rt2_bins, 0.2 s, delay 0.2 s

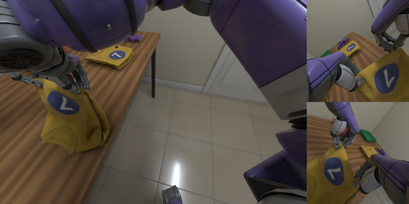R 485 88 173, -3 0 -100, 100 -3 -3, 0, tips 16 46 121, 22 60 126, 5 57 126, -12 50 122. L 569 200 173, -2 2 -100, -68 73 3, 0, tips 22 -44 122, 21 -60 126, 5 -56 125, -13 -51 121. Base. Head -23 53. Camera 178 -28 436, 55 -23 -80, -38 -92 0

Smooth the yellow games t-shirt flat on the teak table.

0 141 119 112 129 139 128 255 128 128 128 128 128 128 128 128 128 128 128 128 141 119 111 135 135 128 255 128 128 128 128 128 128 128 128 128 128 128 128 128 128 128 128 128
